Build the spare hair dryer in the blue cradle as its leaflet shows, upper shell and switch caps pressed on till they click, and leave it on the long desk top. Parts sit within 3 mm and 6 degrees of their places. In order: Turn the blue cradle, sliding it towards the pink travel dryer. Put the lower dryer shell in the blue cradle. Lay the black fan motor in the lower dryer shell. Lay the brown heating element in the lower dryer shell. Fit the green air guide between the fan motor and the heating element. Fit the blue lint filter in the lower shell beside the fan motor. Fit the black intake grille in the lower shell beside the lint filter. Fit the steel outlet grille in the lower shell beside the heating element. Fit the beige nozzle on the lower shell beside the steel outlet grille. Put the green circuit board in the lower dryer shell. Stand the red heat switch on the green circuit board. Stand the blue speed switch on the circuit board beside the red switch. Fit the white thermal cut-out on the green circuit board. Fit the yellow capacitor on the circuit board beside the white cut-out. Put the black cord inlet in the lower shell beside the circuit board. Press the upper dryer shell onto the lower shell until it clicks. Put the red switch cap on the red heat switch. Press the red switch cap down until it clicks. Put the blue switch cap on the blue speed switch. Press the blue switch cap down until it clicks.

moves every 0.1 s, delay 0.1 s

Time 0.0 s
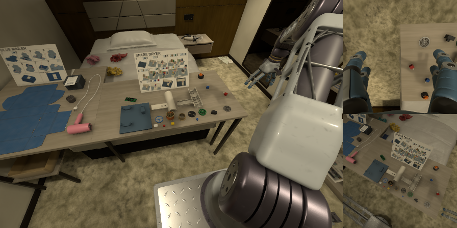C552 R639622410500600500402500480126t518426647i518574647m482574647r482426647e594520336

hold
R493500498500499500500
R483500496500496500500
R468499492500493500500
R455498489500490500500
R442497486500488500500
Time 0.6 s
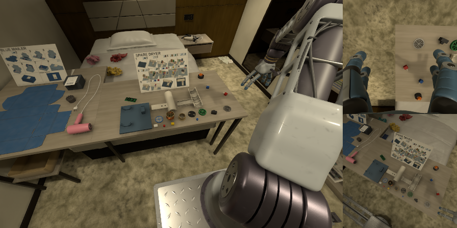C552 R627622407500600500404500471126t518426647i518574647m482574647r482426647e588512334

R435498485500486500500
R432498483500485500500
R431498483499485501500
R431498483499485501500
R431498483500485501500
